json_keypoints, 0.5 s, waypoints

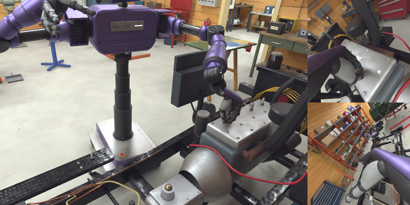R 623 -460 1492, 85 45 -27, 42 -89 -14, 168, tips 26 -19 216, 37 182 218, 7 183 219, -22 184 213, -49 181 180. L 918 359 896, 0 -2 -100, -19 -98 2, 10, tips 26 -63 217, 36 -98 219, 6 -99 219, -22 -95 213, -48 -99 191. Camera 1799 -674 1677, -77 43 -47, 46 88 5
{"right": {"points": [520.9, -514.1, 1524.5, 583.3, -376.4, 1505.2, 663.0, -544.6, 1478.5], "thumb": [26.3, -18.5, 216.2], "index": [36.8, 182.4, 218.3], "middle": [7.0, 183.1, 219.3], "ring": [-21.9, 183.8, 212.8], "little": [-49.1, 180.7, 180.0]}, "left": {"points": [917.9, 361.3, 1015.5, 914.9, 343.9, 895.9, 920.7, 373.4, 895.2], "thumb": [25.6, -62.7, 216.8], "index": [36.2, -98.3, 218.7], "middle": [6.3, -99.5, 219.4], "ring": [-21.9, -94.6, 213.1], "little": [-48.4, -98.9, 191.0]}}

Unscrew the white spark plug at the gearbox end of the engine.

{"right": {"points": [521.4, -514.3, 1524.3, 582.9, -376.1, 1505.4, 663.8, -543.6, 1478.7], "thumb": [26.1, -18.5, 216.2], "index": [36.9, 182.3, 218.3], "middle": [6.9, 183.1, 219.3], "ring": [-22.0, 183.8, 212.8]}, "left": {"points": [920.4, 361.7, 1019.3, 922.6, 351.9, 899.3, 915.5, 370.6, 899.3], "thumb": [28.7, -82.1, 210.7], "index": [36.2, -88.4, 215.8], "middle": [7.2, -91.5, 215.9], "ring": [-21.9, -95.0, 213.1], "little": [-48.4, -97.9, 191.0]}}
